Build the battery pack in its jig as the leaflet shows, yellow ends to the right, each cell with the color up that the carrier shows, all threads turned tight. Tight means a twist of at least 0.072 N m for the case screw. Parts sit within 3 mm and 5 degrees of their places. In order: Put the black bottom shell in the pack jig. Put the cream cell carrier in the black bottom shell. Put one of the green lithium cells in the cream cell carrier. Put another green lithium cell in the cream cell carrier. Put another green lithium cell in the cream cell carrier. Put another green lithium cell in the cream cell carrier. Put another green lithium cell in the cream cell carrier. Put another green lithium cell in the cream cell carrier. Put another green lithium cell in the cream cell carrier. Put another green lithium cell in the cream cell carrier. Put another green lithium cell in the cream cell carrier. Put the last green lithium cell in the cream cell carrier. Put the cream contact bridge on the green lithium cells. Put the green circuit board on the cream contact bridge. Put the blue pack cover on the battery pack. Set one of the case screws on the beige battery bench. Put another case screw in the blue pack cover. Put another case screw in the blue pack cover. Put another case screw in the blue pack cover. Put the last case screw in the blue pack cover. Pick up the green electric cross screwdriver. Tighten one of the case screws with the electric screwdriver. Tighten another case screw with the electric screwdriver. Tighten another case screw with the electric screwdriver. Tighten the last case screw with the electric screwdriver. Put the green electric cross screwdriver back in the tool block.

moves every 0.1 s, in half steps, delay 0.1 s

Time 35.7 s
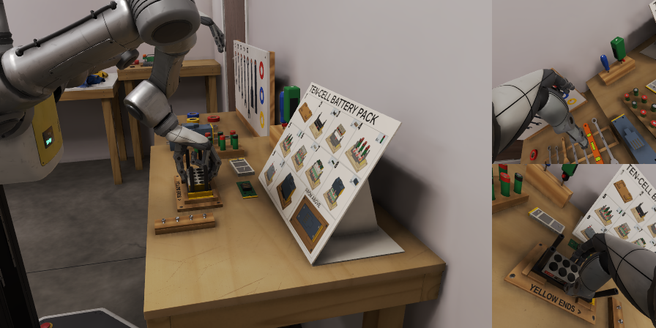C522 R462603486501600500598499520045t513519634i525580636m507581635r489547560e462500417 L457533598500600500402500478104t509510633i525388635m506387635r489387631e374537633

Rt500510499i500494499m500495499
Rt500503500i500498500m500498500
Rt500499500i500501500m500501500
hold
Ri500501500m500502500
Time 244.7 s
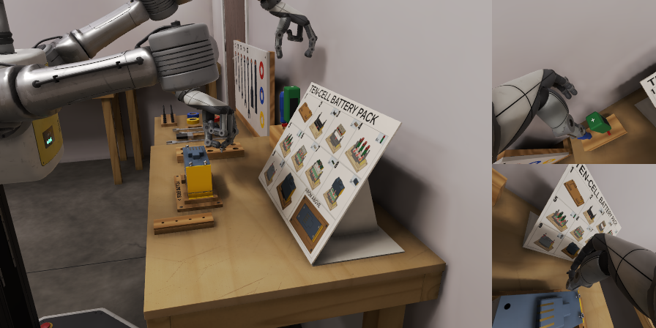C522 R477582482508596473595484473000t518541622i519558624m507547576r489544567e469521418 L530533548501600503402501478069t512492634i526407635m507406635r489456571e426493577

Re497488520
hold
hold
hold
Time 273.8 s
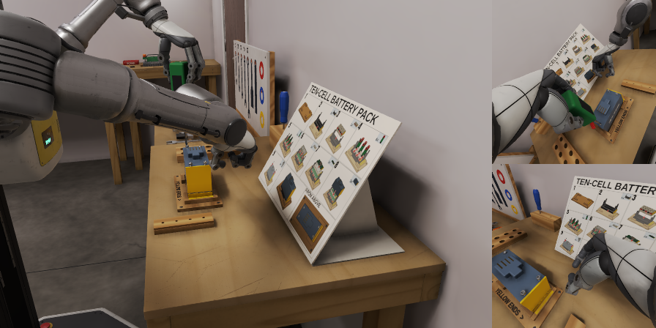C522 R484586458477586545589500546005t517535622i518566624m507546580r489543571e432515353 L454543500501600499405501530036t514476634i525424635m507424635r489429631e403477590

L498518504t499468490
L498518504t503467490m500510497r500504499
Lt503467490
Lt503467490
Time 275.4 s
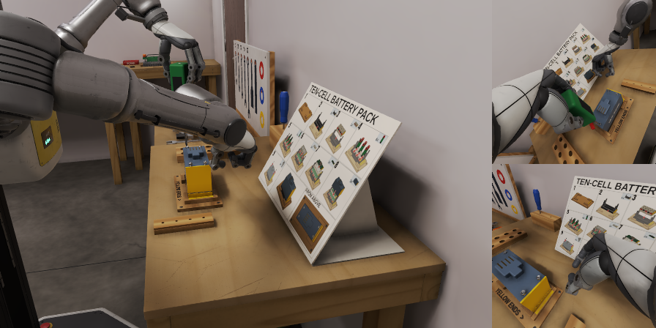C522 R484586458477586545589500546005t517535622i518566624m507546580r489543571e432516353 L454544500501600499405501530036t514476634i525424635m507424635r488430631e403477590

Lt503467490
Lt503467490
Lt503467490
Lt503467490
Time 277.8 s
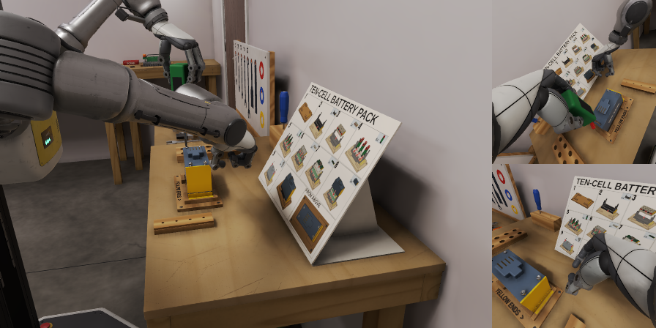C522 R484586458477586545589500546005t517535622i518566624m507546580r489543571e432515353 L454544500501600499405501530036t514476634i525424635m507424635r488430631e403477590

Lt503467490
Lt503467490
Lt503467490
Lt503467490
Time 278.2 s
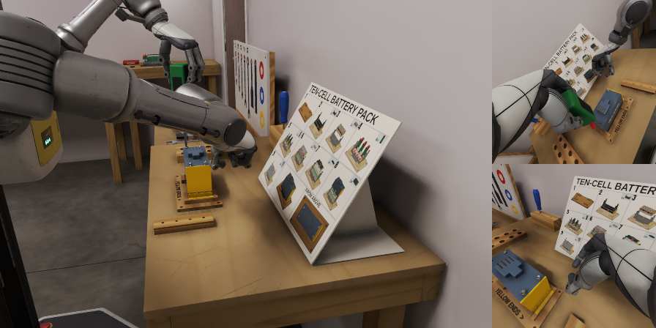C522 R484586458477586545589500546005t517535622i518566624m507546580r489543571e432515353 L454544500501600499405501530036t514476634i525424635m507424635r488430631e403477590

Lt503467490
Lt503467490
Lt503467490
Lt503467490
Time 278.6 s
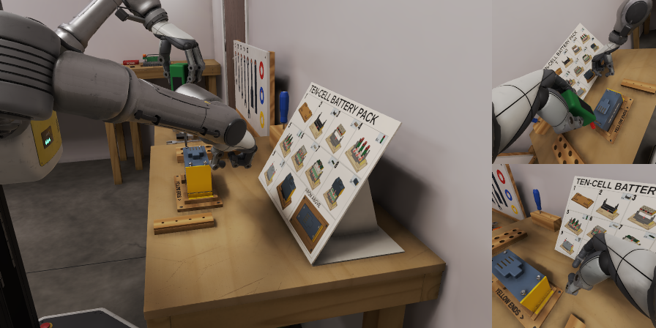C522 R484586458477586545589500546005t517535622i518566624m507546580r489543571e432515353 L454544500501600499405501530036t514476634i525424635m507424635r488430631e403477590

Lt503467490
Lt503467490
Lt503467490
L498512504t503467490
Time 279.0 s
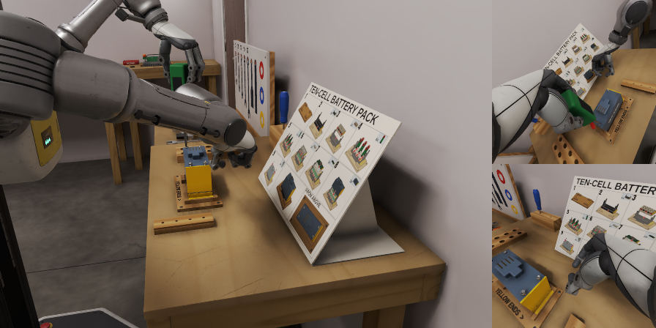C522 R484586458477586545589500546005t517535622i518566624m507546580r489543571e432515353 L454544500501600499405501530036t514476634i525424635m507424635r488430631e403477590

L498504504t503467490
L498492504t503467490
L498482502t503467490
L496474502t503467490
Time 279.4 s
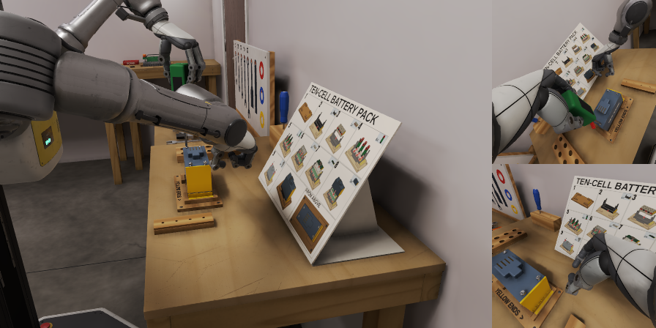C522 R484586458477586545589500546005t517535622i518566624m507546580r489543571e432516353 L454543500500600499405500530036t514476634i525424636m507424635r488429631e403477590

L494478502t503467490
Lt503467490
Lt503467490
Lt503467490
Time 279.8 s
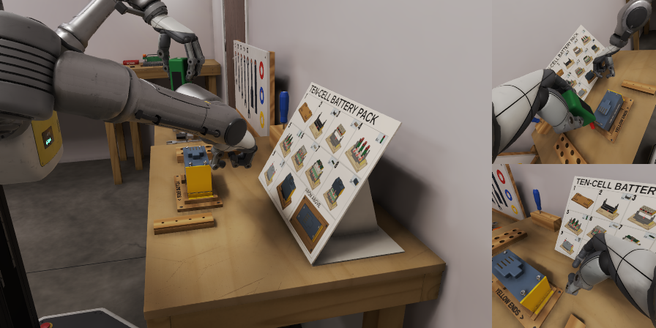C522 R484586458477586545589500546005t517535622i518566624m507546580r489543571e432515353 L454540500500600499405500530036t514476634i525424636m507424635r488429631e402476591

Lt503467490
Lt503467490
L496500500t503467490
L496506500t503467490
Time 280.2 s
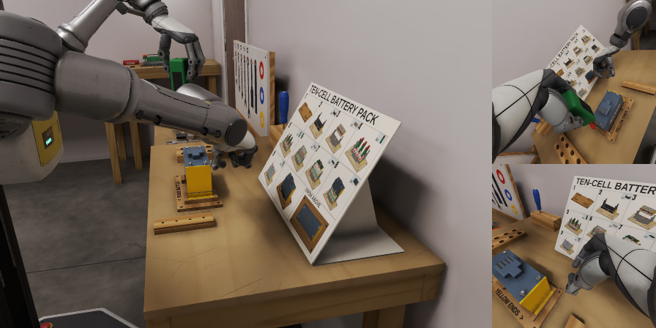C522 R484586458477586545589500546005t517535622i518566624m507546580r489543571e432515353 L454540500500600499405500530036t514476634i525424636m507424635r488429631e402476590

L496510502t503467490
L496512502t503467490
L496510502t503467490
L496508500t503467490
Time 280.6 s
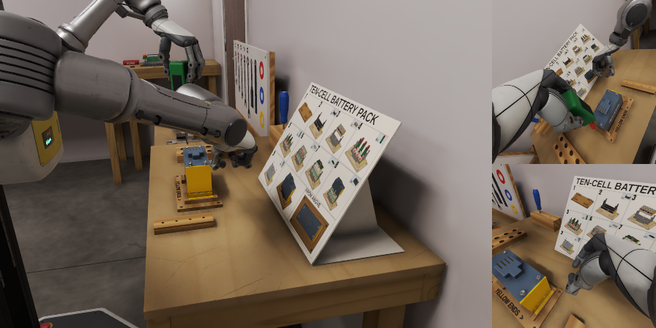C522 R484586458477586545589500546005t517535622i518566624m507546580r489543571e432515353 L454543500500600499405500530036t514476634i525424636m507424635r488429631e403477590

L496506502t503467490
L498506502t503467490
L498508502t503467490
L498510502t503467490
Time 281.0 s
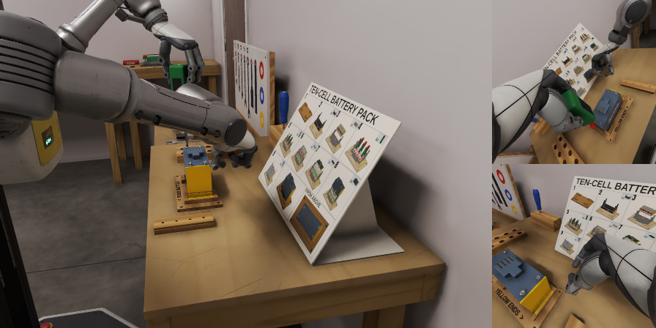C522 R484586458477586545589500546005t517535622i518566624m507546580r489543571e432515353 L454544500500600499405501530036t514476634i525424636m507424635r488429631e403477590

L498512502t503467490
Lt503467489
Lt503467489
Lt503467489
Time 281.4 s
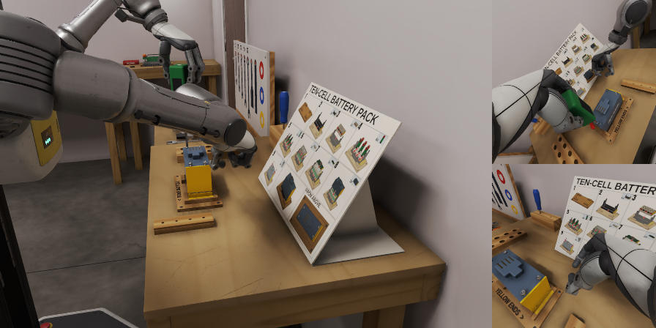C522 R484586458477586545589500546005t517535622i518566624m507546580r489543571e432515353 L454544500501600499405501530036t514476634i525424636m507424635r488430631e404477590

Lt503468490
Lt503468490
Lt503468490
Lt503468490
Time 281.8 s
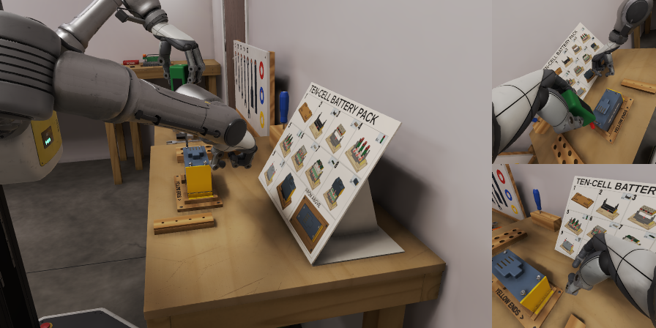C522 R484586458477586545589500546005t517535622i518566624m507546580r489543571e432515353 L454544500501600499405501530036t514476634i525424636m507424635r488430631e404477590

Lt503468490
Lt503468490i499520494
Lt503468490
Lt503468490
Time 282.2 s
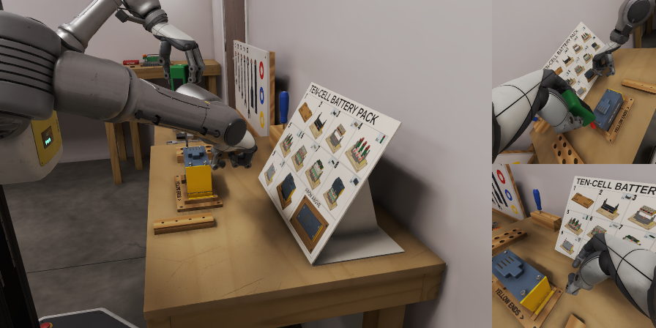C522 R484586458477586545589500546005t517535622i518566624m507546580r489543571e432515353 L454544500501600499404501528036t514476634i524424636m506424635r488430631e404477590

L496504502t503468490
L496496502t503468489
L496494502t503468490
L496494502t503468490
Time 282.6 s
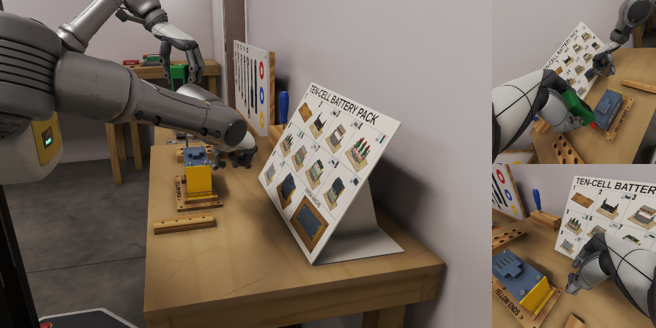C522 R484586458477586545589500546005t517535622i518566624m507546580r489543571e432516353 L454544500500600499404500528036t514476634i524423636m506424635r488430631e404477590

L496494502500498498500t503468490
L496494500500486498500t503468490e499484482
L496492500500484500500t503468490
L498486500t503468490
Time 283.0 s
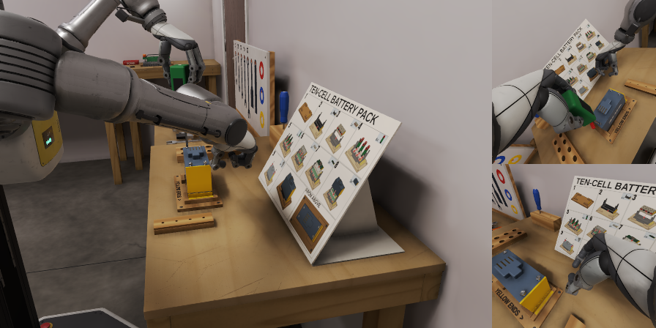C522 R484586458477586544589500546005t517535622i518566624m507546580r489543571e432515353 L454544500501600499402501522036t514476634i525424635m507424635r488430631e403475588

L498486502t503467490
Lt503467490
Lt503467490
Lt503467490
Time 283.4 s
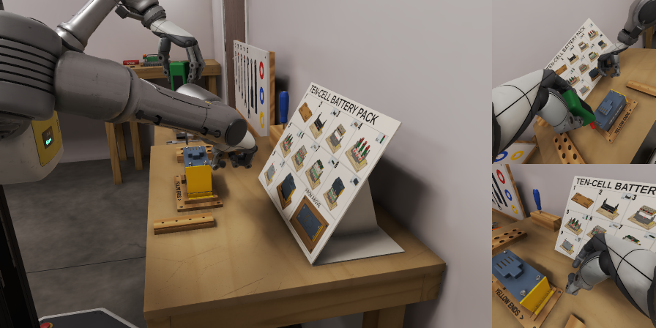C522 R484586458477586544589500546005t517535622i518566624m507546580r489543571e432515353 L454542500500600499402501520036t514476634i525424635m507424635r488430631e403474587

Lt503467490
L496490500t503467490
L498476500t503467490
L501468486500502500500t503467490
L506474460500504500500t503467490
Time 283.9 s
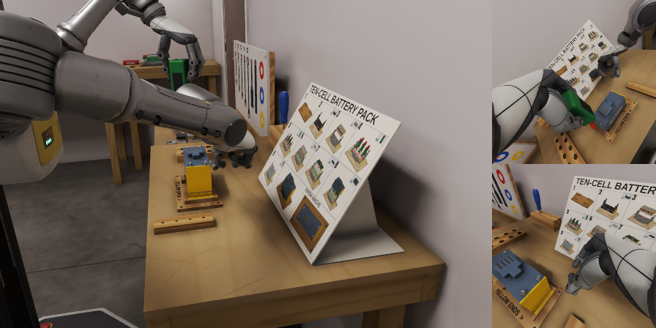C522 R484586458477586544589500546005t517535622i518566624m507546580r489543571e432515353 L454539499500600499402500521036t514476634i525424635m507424635r488430631e402473587

L511486434500506500500t503467490e533490443
L518498417500508500500t503467490e541492428
L518504411498508500500t503467490e547498424
L518508411498508500500t503467490e547504424
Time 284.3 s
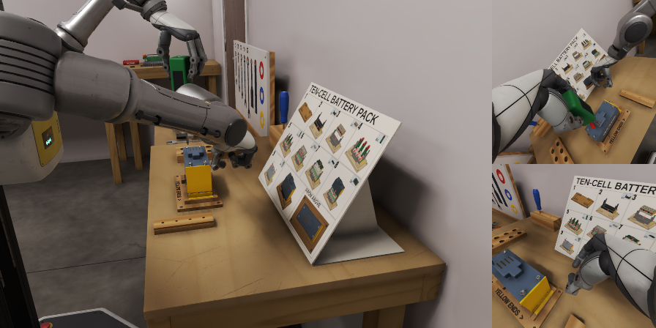C522 R484586458477586544589500546005t517535622i518566624m507546580r489543571e432516353 L457538485500600500403500525036t514476634i525424635m507424635r488430631e408471577

L514508421498508500500t503467490e541508432
L511506436498506500500t503467489e531510443
L506502458496504500500t503467489e520508465
Lt503467489
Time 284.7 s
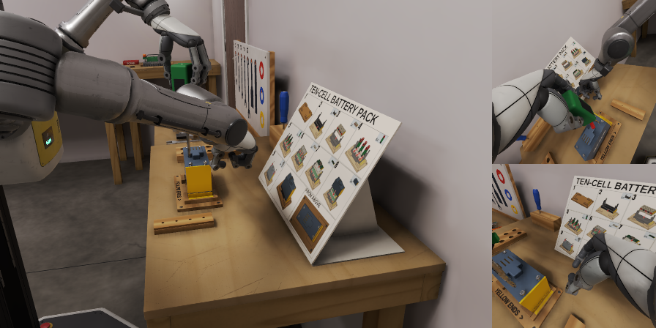C522 R484586458477586545589500546005t517535622i518566624m507546580r489543571e432515353 L461540468499600499405499530036t514476634i525424635m507424635r488430631e416472561

Lt503467490
L496496504t503467490
Lt503467489
L498500502t503467489
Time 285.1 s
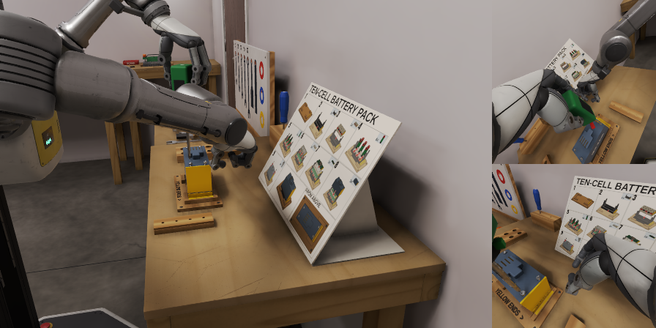C522 R484586459477586544589500546005t517535622i518566624m507546580r489543571e432515353 L461540468499600498405500530036t514476634i525424635m507424635r488430631e416472560

L498508504t503467489
L498512506t503467489
L498510506t503467489
L498506504t503467489
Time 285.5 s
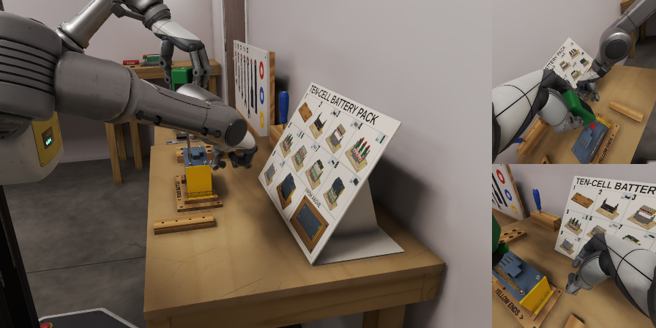C522 R484586458477586545589500546005t517535622i518566624m507546580r489543571e432515353 L461542468499600498405500530036t514476634i526424635m507424635r488430631e417473561

L496506502t503467489
L496508502t503467489
L496512502t503467490
L498514502t504467490m499511497
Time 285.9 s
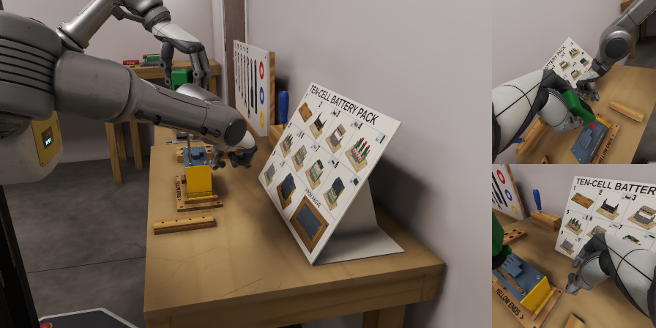C522 R484586458477586545589500546005t517535622i518566624m507546580r489543571e432515353 L461543468499600497405500530036t514476634i525424635m507424635r488430631e417473561

Lt504467490
L498514504t504467489
L498516504t504467489
Lt504467489
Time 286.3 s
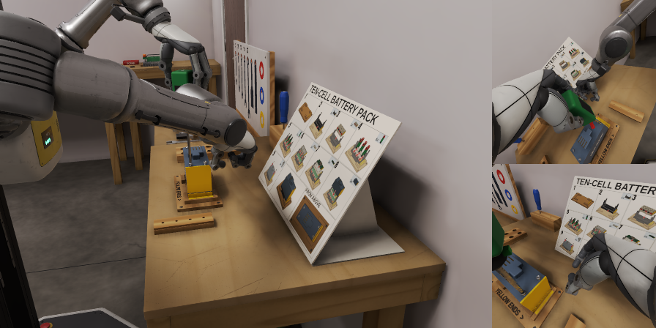C522 R484586458477586545589500546005t517535622i518566624m507546580r489543571e432515353 L461544468499600497405500530036t514476634i525424635m507424635r488430631e418473561

Lt504467490
Lt504467490
Lt504467490
Lt504467490
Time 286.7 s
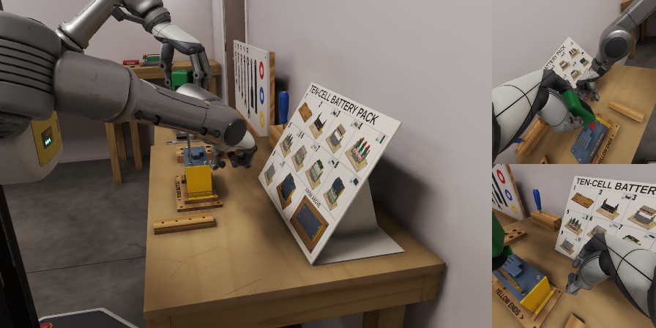C522 R484586458477586545589500546005t517535622i518566624m507546580r489543571e432516353 L461544468500600497405500530036t514476634i525424635m507424635r488430631e418474561

L498514502t504467490
Lt504467490
L498514504t504467490
Lt504467490
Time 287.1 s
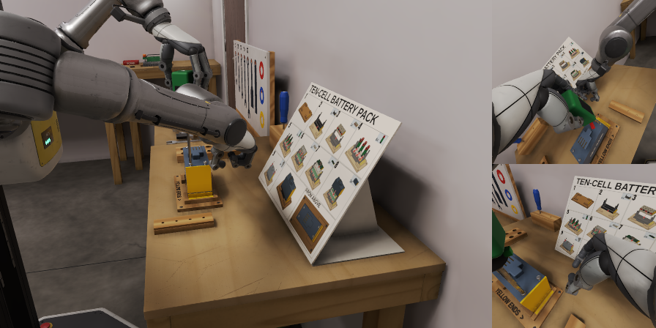C522 R484586458477586545589500546005t517535622i518566624m507546580r489543571e432516353 L461544468499600497405500530036t514476634i525424635m507424635r488430631e418474561

L496514504t504467490
Lt504467490
Lt504467490
Lt504467490
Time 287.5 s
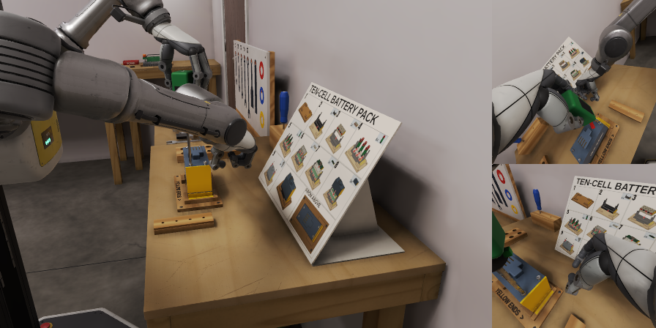C522 R484586458477586545589500546005t517535622i518566624m507546580r489543571e432516353 L461544468499600497405500530036t514476634i525424635m507424635r488430631e418474561

Lt504467490
Lt504467490
Lt504467490
Lt504467490
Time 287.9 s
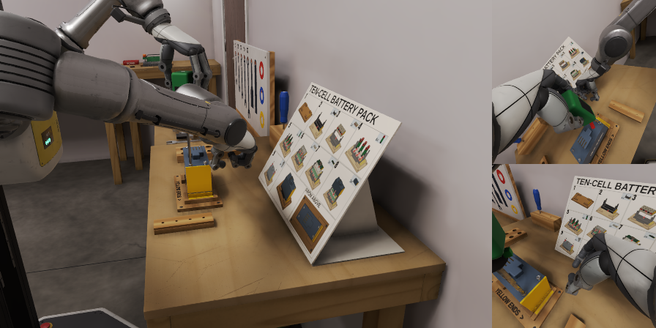C522 R484586458477586545589500546005t517535622i518566624m507546580r489543571e432515353 L461544468499600497405500530036t514476634i525424635m507424635r488430631e418474561

Lt504467490
Lt504467490
Lt504467489
Lt504467489
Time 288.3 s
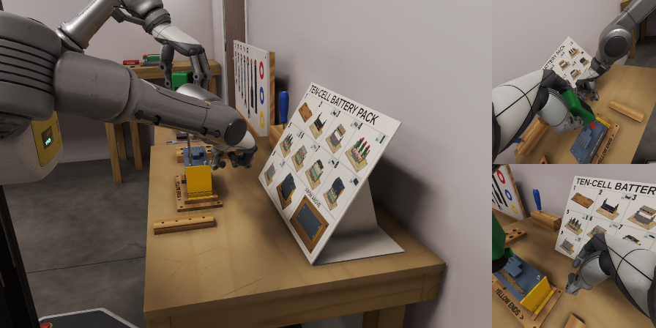C522 R484586458477586545589500546005t517535622i518566624m507546580r489543571e432515353 L461544468499600497405500530036t514476634i525424635m507424635r488430631e418474561

Lt504467490
Lt504467490
Lt504467490
Lt504467490
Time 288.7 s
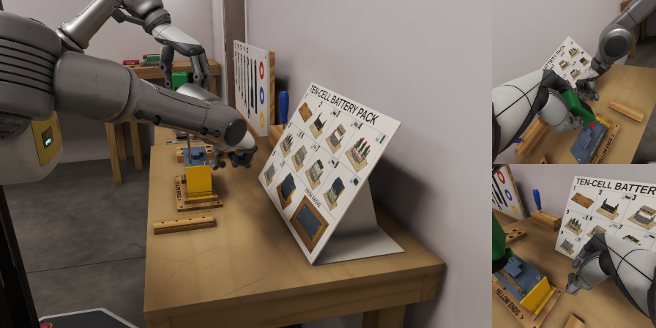C522 R484586458477586545589500546005t517535622i518566624m507546580r489543571e432515353 L461544468499600497405500530036t514476634i525424635m507424635r488430631e418474561

Lt504467490
Lt504468490
Lt504468490i498522494
L496508504t503468489
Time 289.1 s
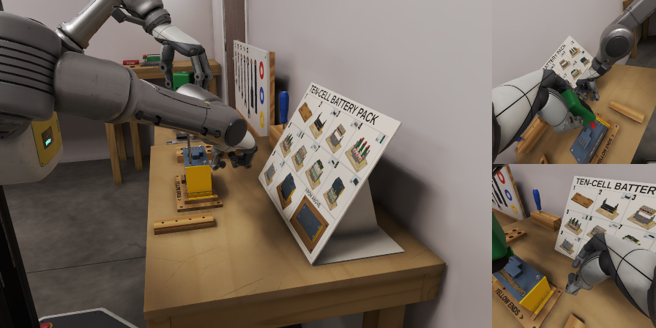C522 R484586458477586545589500546005t517535622i518566624m507546580r489543571e432515353 L461544468499600497404500528036t514475634i524423635m506424635r488430631e418473560

L496502504t503468489
L496494504t503468489
L496492504t503468490
L496494502500502500500t503469490
L494494502500492500500t503468490m500512496
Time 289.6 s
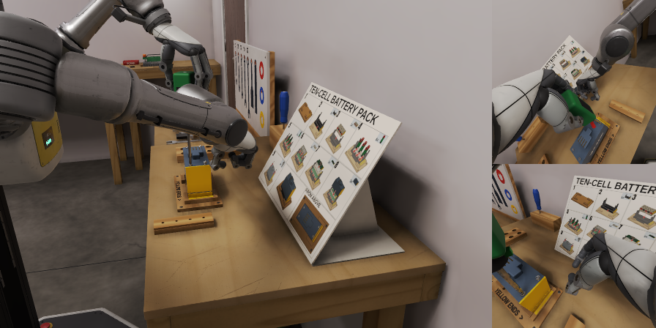C522 R484586458477586545589500546005t517535622i518566624m507546580r489543571e432515353 L461544468499600498404500529036t514475634i524423635m506423635r488430631e418473560

L494492502500484500500t503468490
L496488502500488500500t503468489
L496486502t503467489i498520494m500511496
L498490502t503467489
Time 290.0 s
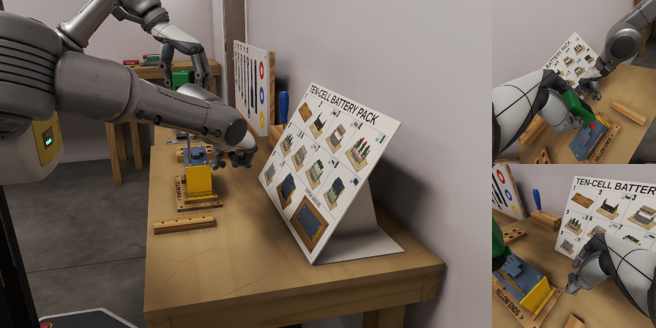C522 R484586458477586545589500546005t517535622i518566624m507546580r489543571e432515353 L461543468499600498402499520036t514476634i524424635m507424635r488430631e417472558

Lt503467489
Lt503467489
Lt503467489
L496494502t503467489
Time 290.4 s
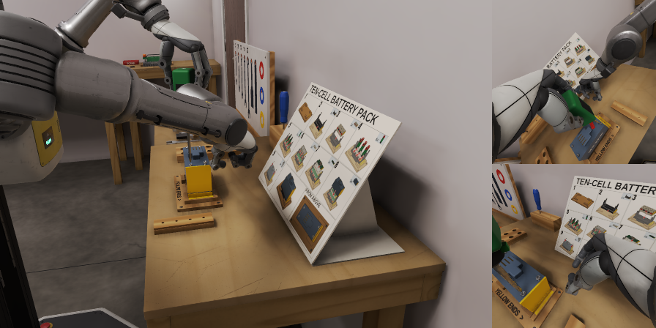C522 R484586458477586545589500546005t517535622i518566624m507546580r489543571e432515353 L461543468499600498402499521036t514476634i524424635m507424635r488430631e416471558

L502482504500502500500t503467489
L514474505500506500500t503467489
L534482510500512498500t503467489
L547498514500516498500t503467489
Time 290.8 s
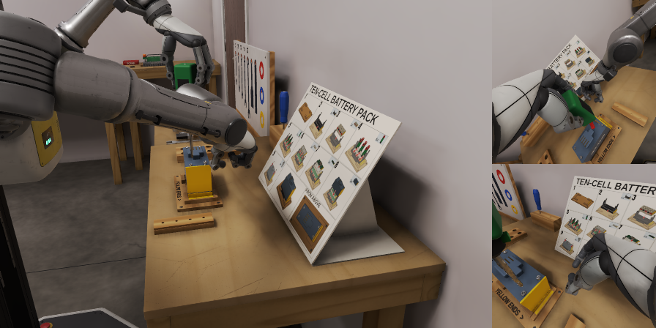C522 R484586458477586545589500546005t517535622i518566624m507546580r489543571e432515353 L463539469499600498403499524036t514476634i524424635m507424635r488430631e416472559

L536504512500512500500t503467489
Lt503467489e508510502
L496496500t502467489
Lt502467489
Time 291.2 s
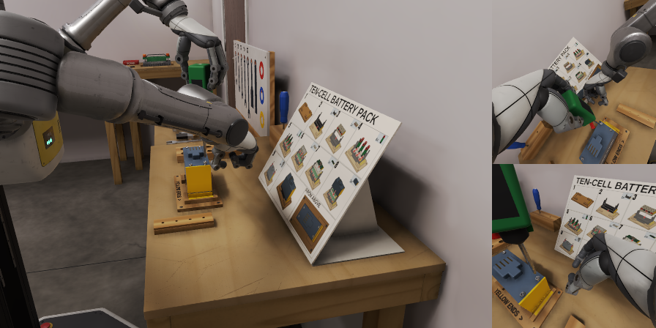C522 R484586459477586544589500546005t517535622i518566624m507546580r489543571e432515353 L470540470499600498405499530036t514476634i524424635m507424635r488430631e420476562

Lt502467489
Lt502467489
Lt502467489
L498496504t502467489
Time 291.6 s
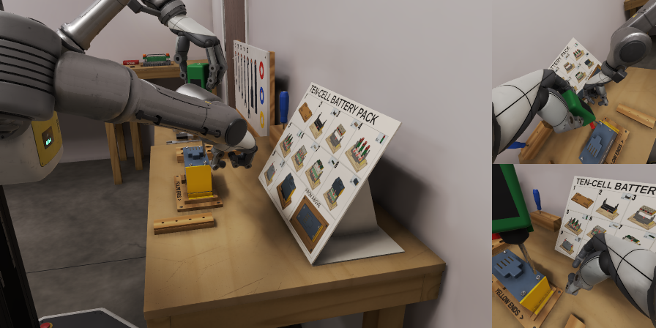C522 R484586458477586545589500546005t517535622i518566624m507546580r489543571e432515353 L469540470499600498405499530036t514476634i524424635m507424635r488430631e419476562

Lt502467489
L496496502t502467489
Lt502467489
Lt502467489
L498500500t502467489
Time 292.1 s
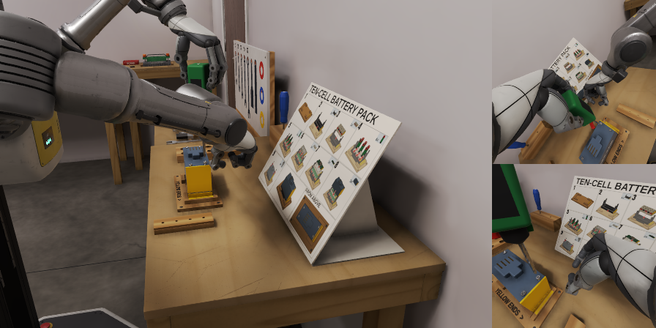C522 R484586458477586545589500546005t517535622i518566624m507546580r489543571e432515353 L469540470499600498405499530036t514476634i524424635m507424635r488430631e419476562

L498508494t502467489
L496512492t502467489
L496510496t502467489
L498506500t502467489
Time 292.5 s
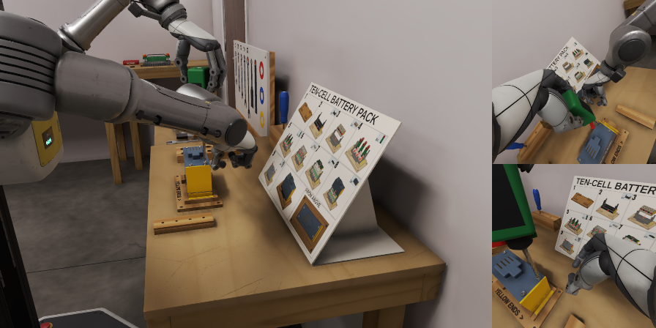C522 R484586458477586545589500546005t517535622i518566624m507546580r489543571e432515353 L470543469499600498405499530036t514476634i524424635m507424635r488430631e420476560

L498506502t502467489
L496508502t502467489
L496512502t502467490i499519495
L498514502t502467489
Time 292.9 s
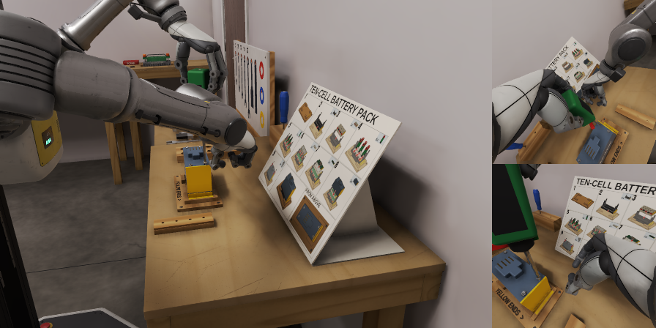C522 R484586458477586545589500546005t517535622i518566624m507546580r489543571e432515353 L469543469499600498405500530036t514476634i524424635m507424635r488430631e421477560

Lt502467489
Lt502467489
L498514504t502467489r500503500
Lt502467489
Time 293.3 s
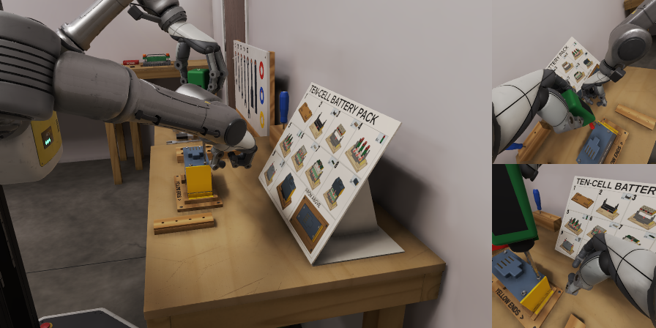C522 R484586458477586545589500546005t517535622i518566624m507546580r489543571e432515353 L470543469499600498405500530036t514476634i525424635m507424635r488430631e421477560

Lt502467489
L498514502t502467490
Lt502467490r501502500
Lt502467490r501501500
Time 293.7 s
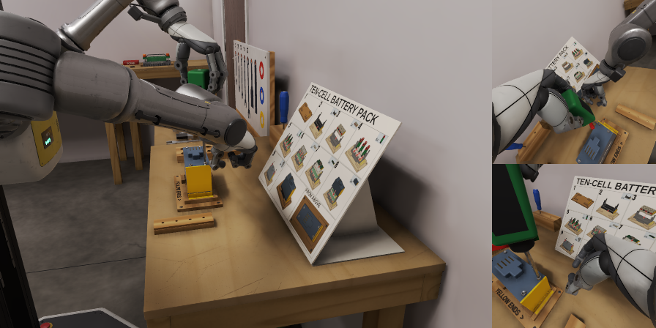C522 R484586458477586545589500546005t517535622i518566624m507546580r489543571e432516353 L470544469499600498405500530036t514476634i525424635m507424635r488431631e421477560

L498516504t502467490
Lt501468490
Lt501468490
Lt502468490
